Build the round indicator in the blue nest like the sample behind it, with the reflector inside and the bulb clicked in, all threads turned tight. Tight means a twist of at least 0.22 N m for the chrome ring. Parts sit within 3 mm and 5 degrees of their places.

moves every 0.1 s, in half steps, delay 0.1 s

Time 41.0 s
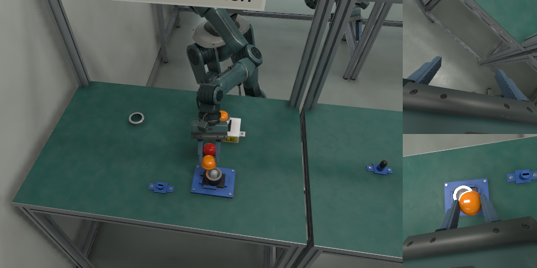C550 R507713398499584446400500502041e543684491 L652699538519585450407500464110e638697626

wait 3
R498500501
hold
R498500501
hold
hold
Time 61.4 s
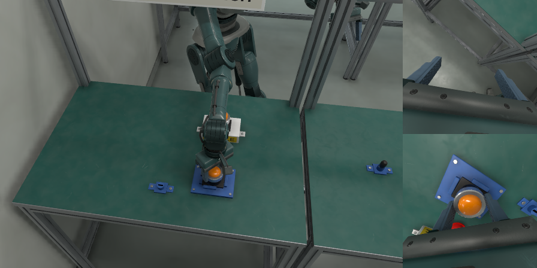C550 R511723392500600500419500441059e516669467 L652699538519585450407500464110e638698626

R500500500500500500510
hold
hold
hold
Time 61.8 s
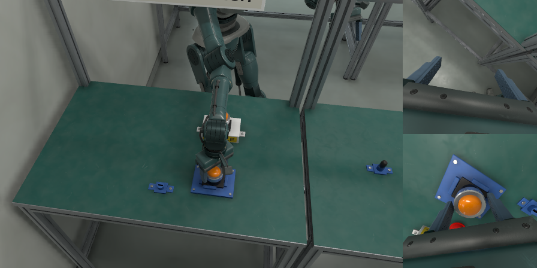C550 R511723392500600500419500442069e516669467 L652699538519585450407500464110e638698626

R500500500500494500500
R500500500500466500500
R500500500500434500500
R500500500500410500500
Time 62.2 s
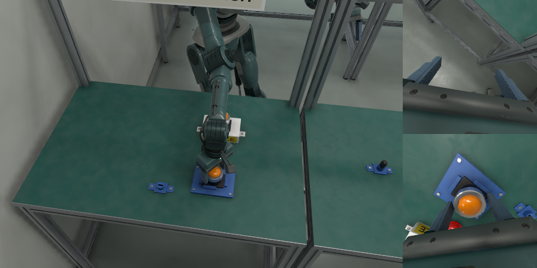C550 R511723392500600500431500428069e516669468 L652699538519585450407500464110e638698626

R500500500500398500500
R500500500503390501500e496496499
R498500501503388501500
R500500500502388499500
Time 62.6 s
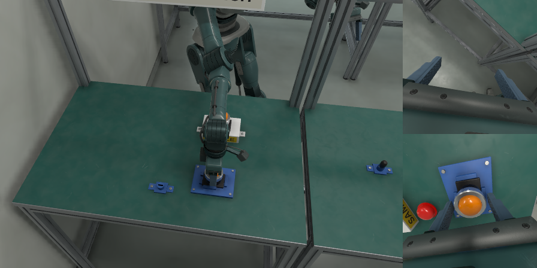C550 R511723392500600500511500401069e515669467 L652699538519585450407500464110e638698626

R500500500500390500500
R501500502500390500500
R501502502502390499500
R500500500502390499500
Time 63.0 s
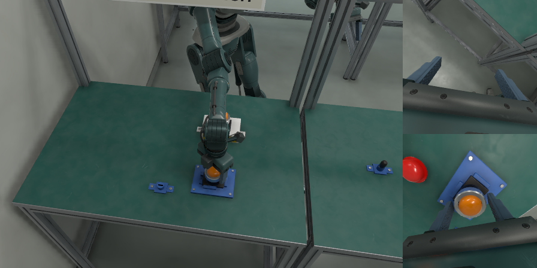C550 R511723392500600500581500441069e513671468 L652699538519585450407500464110e638698626

R500500500502388499500
R500500500502388499500
R500502500502388499500
R500500500502390499500
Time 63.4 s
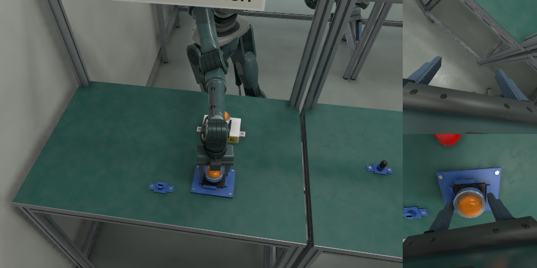C550 R511723392500600500598500521069e511671467 L652699538519585450407500464110e638698626

R498500501500390500500
R498500501500390500500
R500500500502390499500
R500500500502390499500
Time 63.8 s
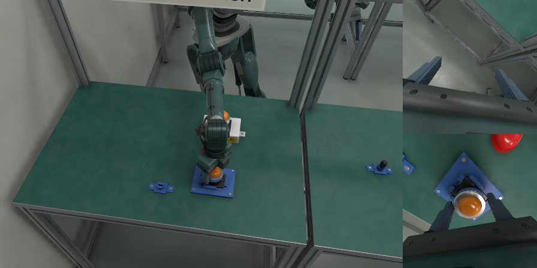C550 R511723393500600500550500587069e509672467 L652699538519585450407500464110e638698626

R500500500500390500500e500502500
R500500500500390500500
R502500499502392499500
R497500499502404499500
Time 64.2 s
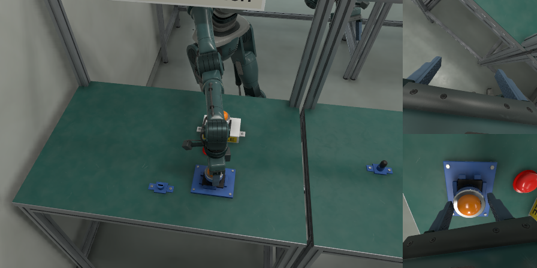C550 R511723392500600500470500595069e508672467 L652699538519585450407500464110e638697626

R500500500500420500500
R500500500500452500500
hold
hold
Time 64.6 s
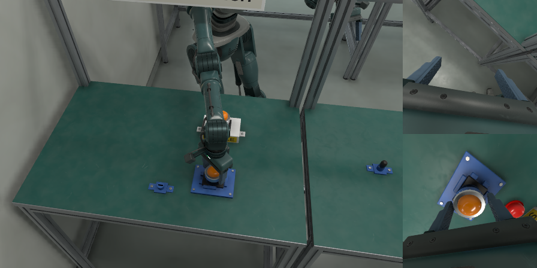C550 R511723392500600500436500577069e507673467 L652699538519585450407500464110e638697626

hold
R500500500500500500485
hold
hold
hold
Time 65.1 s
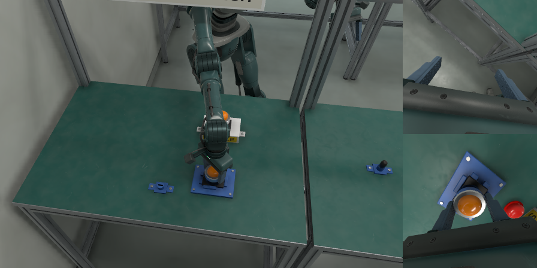C550 R511723392500600500436500577059e506672467 L652699538519585450407500464110e638697626

R500500500500518500500
R500500500500550500500
R500500500498578501500
R500500500498598501500
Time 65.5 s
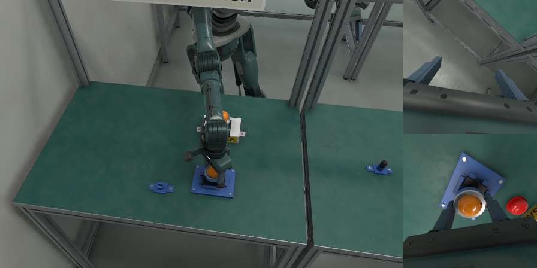C550 R511723392500600500457500590059e507672467 L652699538519585450407500464110e638697626

R500500500500608500500
R500500500500610500500
R500500500498610501500
R500500500498610501500
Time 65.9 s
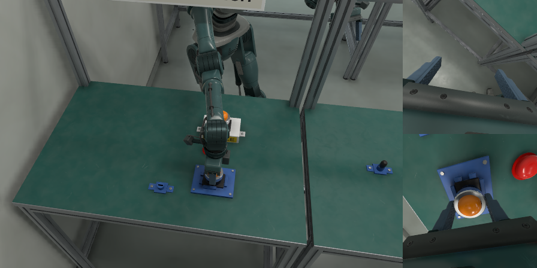C550 R511723392500600500525500597059e508672467 L652699538519585450407500464110e638697626

R500500500500612500500
R500500500500612500500
R500500500499610503500
R500500500499610503500
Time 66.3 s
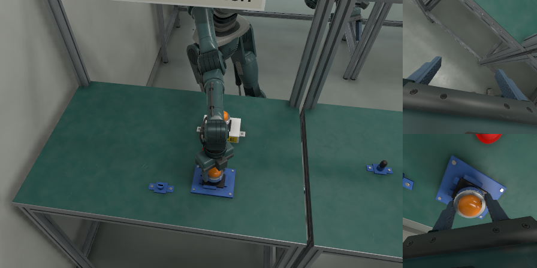C550 R511723392501600500589499546059e510671467 L652699538519585450407500464110e638697626

R500502500500610500500
R500502500500612500500
R500502500498612501500e517496500
R500500500498610501500
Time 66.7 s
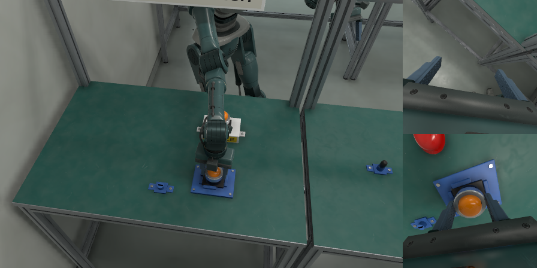C550 R511723392501600500590500455059e513670467 L651699538519585450407500464110e638697626

R500500500500610500500
R500500500500610500500
R500500500500610500500
R500500500501610502500
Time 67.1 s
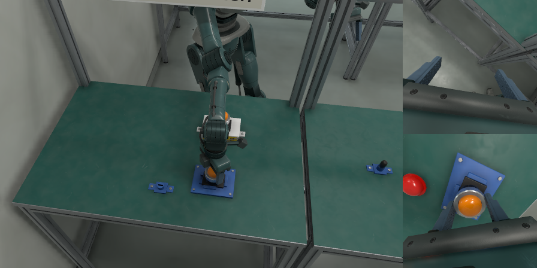C550 R511723392501600500537500407059e514670468 L651699538519585450407500464110e638697626

R500500500500610500500
R500500500498610501500
R500500500498604501500
R500500500500590500500
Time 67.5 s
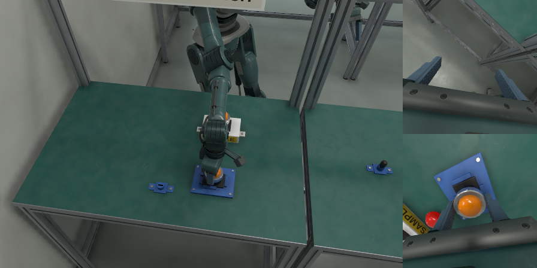C550 R511723392500600500457500410059e515669468 L651699538519585450407500464110e638697626

R500500500500564500500
R500500500500530500500
hold
hold
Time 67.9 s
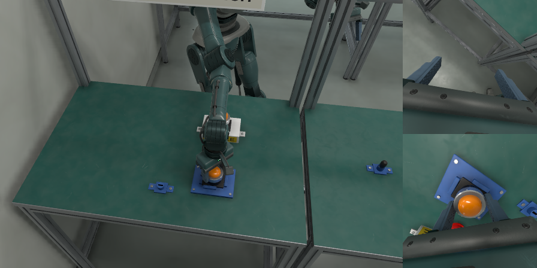C550 R511723392500600500420500440059e516668467 L651699538519585450407500464110e638697626

R500500500500500500510
R500500500500500500509
hold
hold
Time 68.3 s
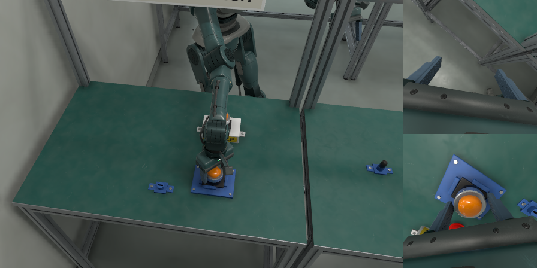C550 R511723392500600500420500440068e516668467 L652699538519585450407500464110e638697626

R500500500500494500500
R500500500500466500500
R500500500500436500500
R500500500502412499500
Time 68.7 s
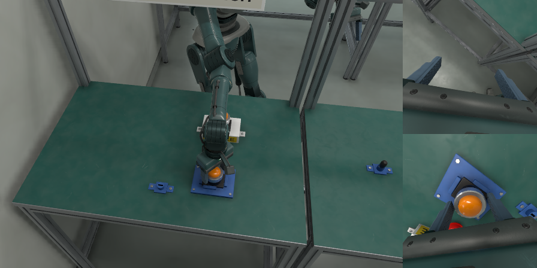C550 R511723392500600500427500432068e516668468 L652699538519585450407500464110e638697626

R500500500502396499500
R500500500500390500500
R501500502500390500500
R501500502502390499500
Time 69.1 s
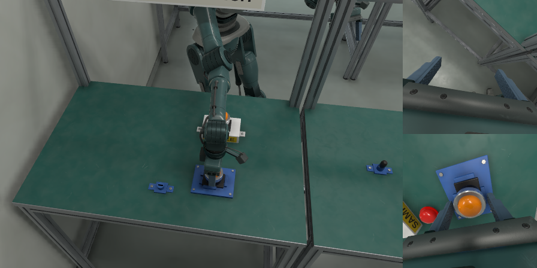C550 R511723392500600500492500400068e514669468 L651699538519585450407500464110e638697626

R500500500502390499500
R500500500502390499500
R500500500500390500500
R498500501500388500500e500504500
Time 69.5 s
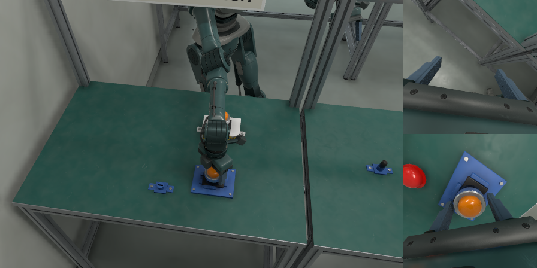C550 R511723392500600500575500434068e512671468 L652699538519585450407500464110e638697626

R500502500502390499500
R500500500502388499500
R498500501500390500500
R500500500500390500500
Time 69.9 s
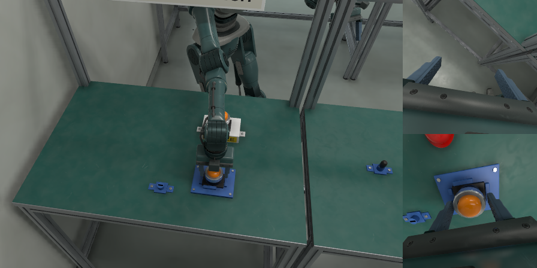C550 R511723392500600500600500501068e511670467 L652699538519585450407500464110e638697626

R500500500502390499500
R500500500502390499500
R500500500500390500500
R500502500500390500500
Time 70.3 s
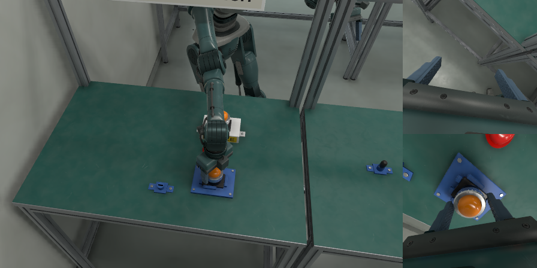C550 R511723392500600500566500575068e509671467 L652699538519585450407500464110e638697626

R500500500500388500500
R498500501502388499500
R500500500502392499500
R500500500500404500500
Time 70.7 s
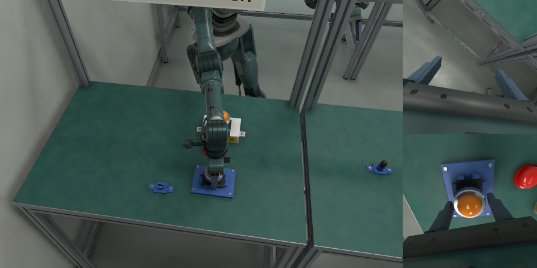C550 R511723392500600500479500598068e507672467 L652699538519585450407500464110e638697626

R500500500500420500500
R500500500500454500500
R500500500500484500500
R500500500
